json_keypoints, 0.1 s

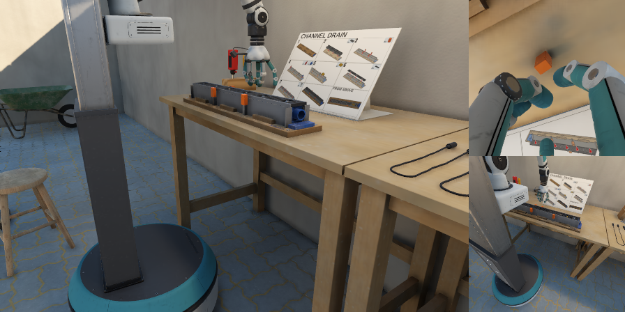R 538 13 949, 0 0 -100, 95 32 0, 79, tips 0 -4 136, 23 -8 147, 34 47 151, -47 64 148, -23 -7 147. Base. Camera -114 -1151 1100, 40 85 -34, 90 -43 -1
{"arm": {"points": [537.8, 12.9, 1068.6, 490.9, -2.4, 948.6, 584.5, 29.1, 948.6], "thumb": [0.0, -4.5, 136.0], "index": [23.1, -7.5, 146.8], "middle": [34.1, 46.6, 151.2], "ring": [-47.1, 64.5, 147.5], "little": [-23.3, -7.3, 146.6]}, "base": [0.0, 0.0, 0.000]}

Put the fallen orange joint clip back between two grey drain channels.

{"arm": {"points": [537.8, 12.9, 1068.6, 480.9, -5.8, 948.5, 594.6, 32.5, 948.6], "thumb": [0.0, -13.5, 139.0], "index": [24.1, -7.7, 147.5], "middle": [42.1, 57.6, 150.2], "ring": [-55.1, 75.5, 143.5], "little": [-23.4, -7.4, 146.6]}, "base": [-0.2, 0.2, 0.000]}
